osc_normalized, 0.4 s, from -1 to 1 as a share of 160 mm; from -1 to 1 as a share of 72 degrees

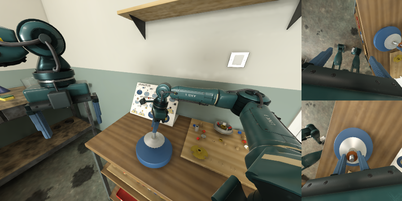R 460 -269 168, 8 18 -98, 91 -41 0, 32. L 416 23 332, 0 0 -100, 0 -100 0, 110. Base. Head -30 25. Camera 109 -46 517, 79 -45 -42, -50 -87 0

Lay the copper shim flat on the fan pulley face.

[0.005, -0.004, -0.261, 0.000, 0.000, 0.000, 0.59, 0.000, 0.000, 0.000, 0.000, 0.000, 0.000, -1.00, 0.000, 0.000, 0.000, 0.000, 0.000]
